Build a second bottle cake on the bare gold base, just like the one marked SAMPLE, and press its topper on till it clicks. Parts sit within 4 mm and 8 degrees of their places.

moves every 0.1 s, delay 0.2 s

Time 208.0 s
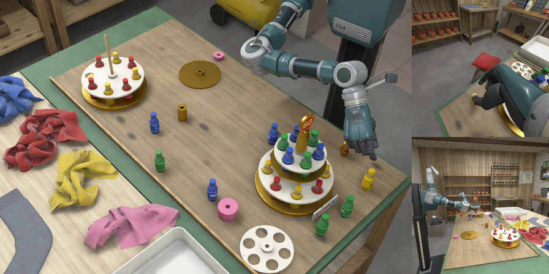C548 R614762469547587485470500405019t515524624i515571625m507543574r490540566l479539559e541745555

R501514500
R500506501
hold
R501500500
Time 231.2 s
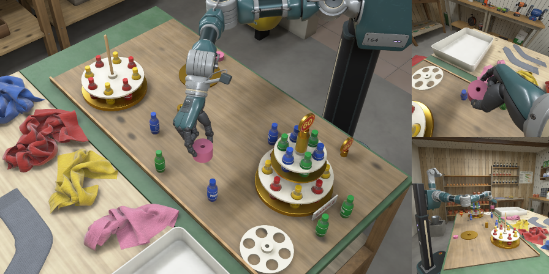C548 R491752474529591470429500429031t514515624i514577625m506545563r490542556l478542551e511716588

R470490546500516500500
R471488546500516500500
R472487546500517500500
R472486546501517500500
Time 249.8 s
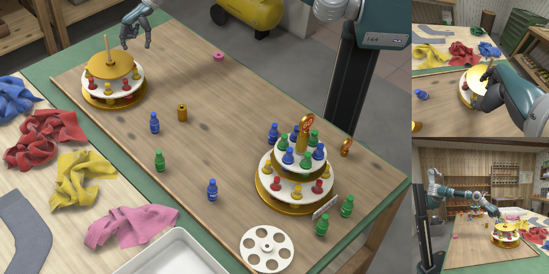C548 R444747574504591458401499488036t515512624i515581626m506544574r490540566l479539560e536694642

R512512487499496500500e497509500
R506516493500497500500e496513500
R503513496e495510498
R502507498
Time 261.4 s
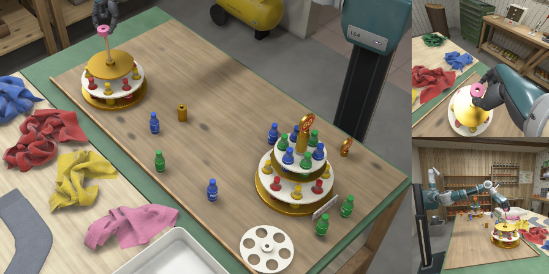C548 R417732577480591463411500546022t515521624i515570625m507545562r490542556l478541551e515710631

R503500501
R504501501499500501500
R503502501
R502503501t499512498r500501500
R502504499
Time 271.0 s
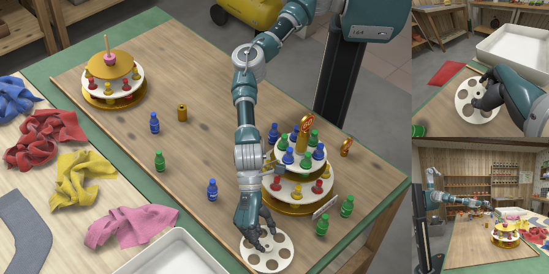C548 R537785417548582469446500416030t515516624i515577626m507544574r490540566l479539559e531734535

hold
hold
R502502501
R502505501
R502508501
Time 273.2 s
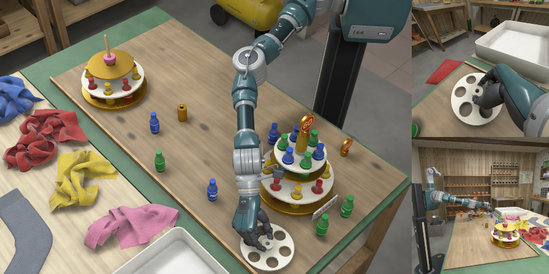C548 R536788418548582469446500416015t515524625i516563626m507544568r491540560l479539555e529735537

R478464534500503500500m500500497r500501498l500501498
R474468539500505500500
R473473541500506500500
R472476542500506500500t502517495m500501498r499501499l500501499e476484541
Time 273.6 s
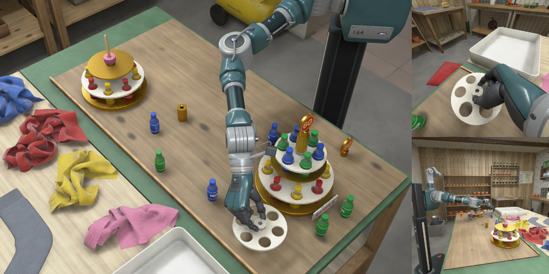C548 R528774429547582467443500418015t515524625i516563626m507544565r491540558l479540552e516727550

R471478543500507500500
R471481545501508499500
R471483545501508499500r500502499l500501500
R470484545500508500500
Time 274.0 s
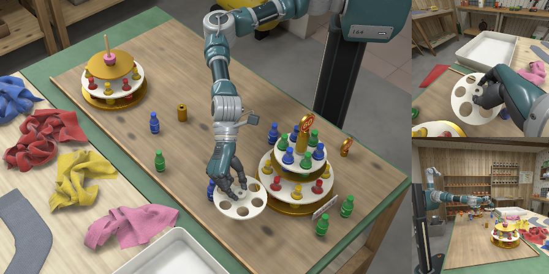C548 R515764446543582462435499424015t515524624i516563626m507545563r490541557l478541551e506721569

R470485545500509500500
R470486545500509500500
R470486545500509500500
R470487545501509500500
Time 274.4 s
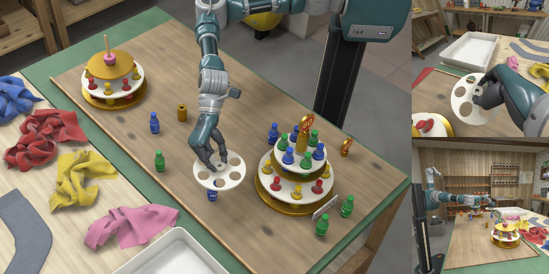C548 R502758464538582457425500433015t515524624i516563626m507545562r490543556l478542551e502717587

R470488545501509500500
R470488545500510500500
R469488545500510500500
R470488545500510500500e506494537
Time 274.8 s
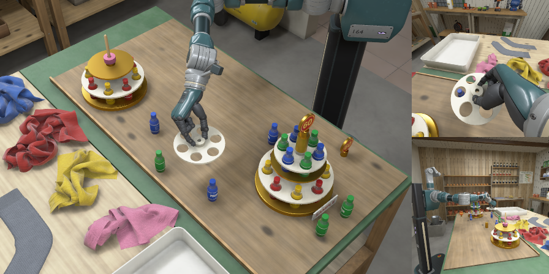C548 R488753483532582453417500444015t515524624i516563626m507545562r490543556l478542551e502713605

R470488545500510500500e508495535
R470488545500510500500e509495533
R470487545501510500500e510495531
R470486545501510500500e510497528
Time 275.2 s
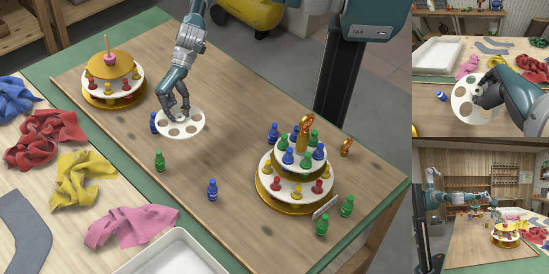C548 R474748501525582448410500457015t515524624i516563626m507545562r490543556l478542551e505710620

R470485544500510500500
R470484544500509500500t503517496
R471482543500509500500
R471481543500510500500
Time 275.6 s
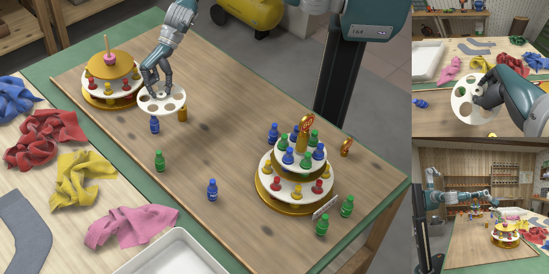C548 R462743517518582445405500469015t515524624i516563626m507545562r490543556l478542551e508709629

R471481543500509500500
R471482543501509501500e507499512
R471482543500509500500e505502509
R470483543500509500500
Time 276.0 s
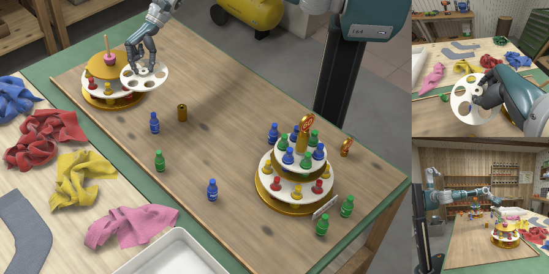C548 R447735537510582443401500483015t517524624i516563626m507545562r490543556l478542551e513707639

R470484543500508500500
R470487543501508501500
R470488543500507501500
R470491542500507500500e498504498
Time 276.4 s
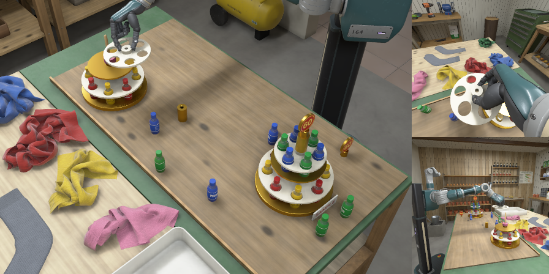C548 R435729553504582443400500494015t517524624i516563626m507545562r490543556l478542551e515707641

R472495540500506500500
R477503533
R483509525t500517496
R490510514
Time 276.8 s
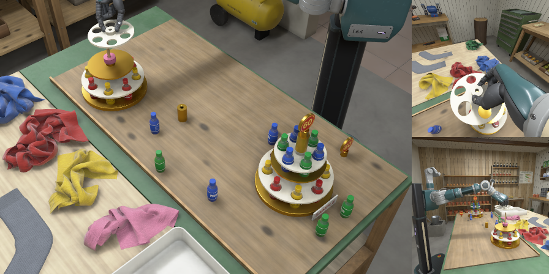C548 R422726571498582443400500504015t517524624i516563626m507545562r490543556l478542551e515707642

R497509506
R501506501
hold
hold
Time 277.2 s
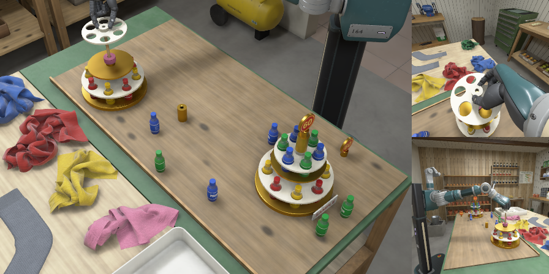C548 R416730578497582443400500505015t516524624i516563626m507545562r490543556l478542551e515709642

R501499499
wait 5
R502500498
R502500497
hold
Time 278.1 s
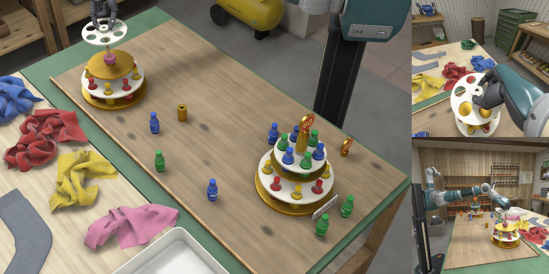C548 R416731578497582443400500505015t516524624i516563626m507545562r490543556l478542551e515709642

hold
hold
R502500499500500501500
R502501499500500503500
R502502500
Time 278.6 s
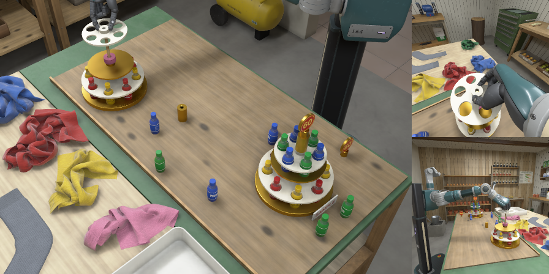C548 R416731578497582443400500505015t516524624i516563626m507545562r490543556l478542551e515709642

R501503500
R501505500500499500500
R501507499
R501509499
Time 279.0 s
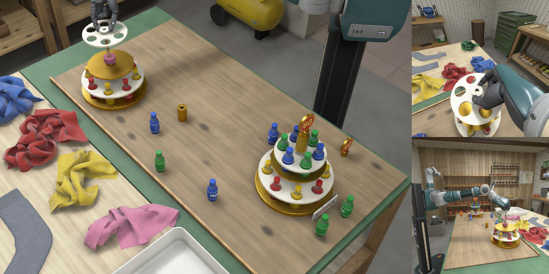C548 R416732578496582443400498504015t516524624i516563626m507545562r490543556l478542551e516710643

R502512500
R502518500
R501522499e499512499
R501527499500499500500
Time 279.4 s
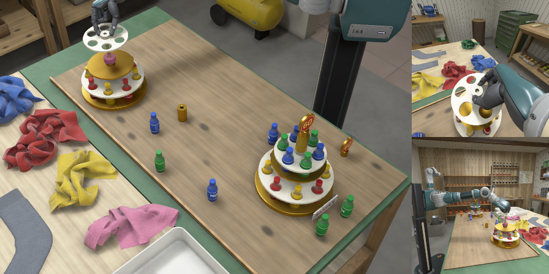C548 R416738578496582443400498504015t516524624i516563626m507545562r490543556l478542551e516711644

R501529499
R502527499
R502521499
R502514499
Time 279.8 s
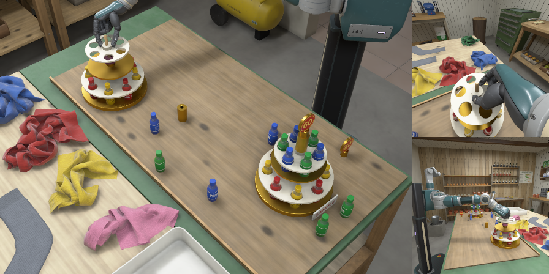C548 R416750578496582443400498503015t516524624i516563626m507545562r490543556l478542551e517716644

R501509499t501513497i502487496
Rt500504499i500496499
Rt500499500i500501500
Rt500499500i500501500
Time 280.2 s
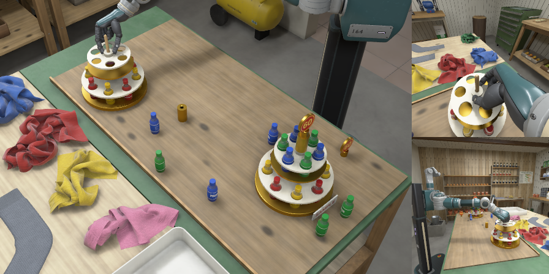C548 R416755578496582443400498503016t516524624i516564626m507545562r490543556l478542551e517717644

Rt500498500i500501500
Rt500498500i500502500
Rt500495500i500507500m500499502r500499501l500499501
Rt500491500i500512499m500499506r500499502l500500503
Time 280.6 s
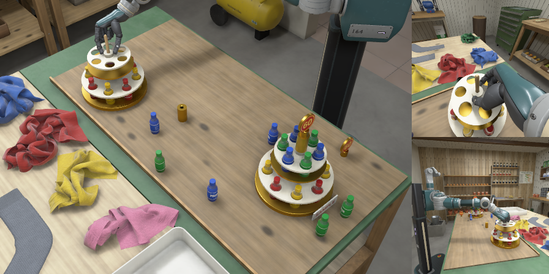C548 R416754578496582443400498503019t515521624i515566626m507545562r490543556l478542551e517717644

Rt500494500r500498506l501498505
Rt500498500m499500506r500499504l500499503
Rt500502500i500501500m499500506l501498504
R502498499r500498503
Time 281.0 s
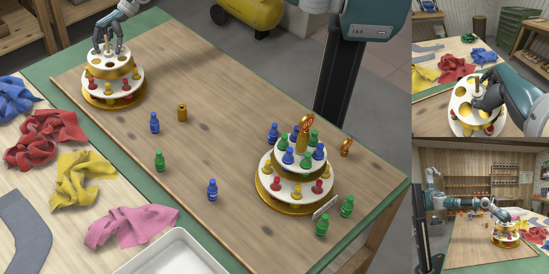C548 R416754578496582443400498503031t515514624i515577625m507544568r490541560l478540555e517717644

R502493499m500500503l501499503
R501485499r500499503
R502474499
R504465496r500501501e497494495
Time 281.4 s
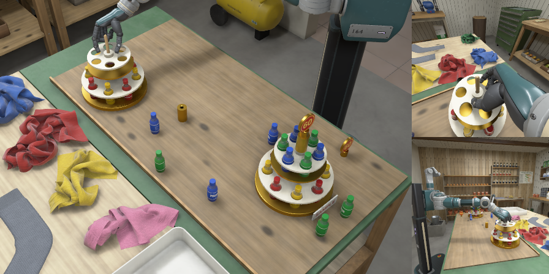C548 R416751578496582443400498503029t515516624i515577625m506544574r490539564l479539559e517716644

R509459490500499500500r500501501
R514461482500499499500t500504500i500496500r500501501
R521475473501499499500t500505500i500495500
R526492465502499500500i500495500
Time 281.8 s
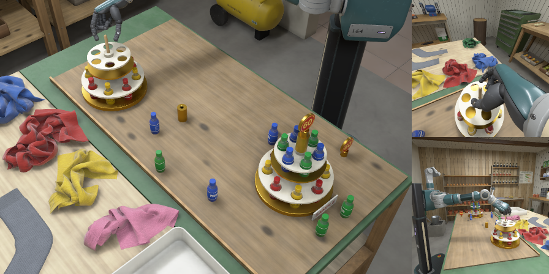C548 R419736574497582443400498502028t515517624i515576625m506544574r490540565l479539559e516711644

R528510463502499500500t500501500i500499500
R528521462501498500500t500505499i500495499e497501496
R529526462501498499500t499502500i499498500e496501494
R529525461502498499500t500504499i500495499e494501491
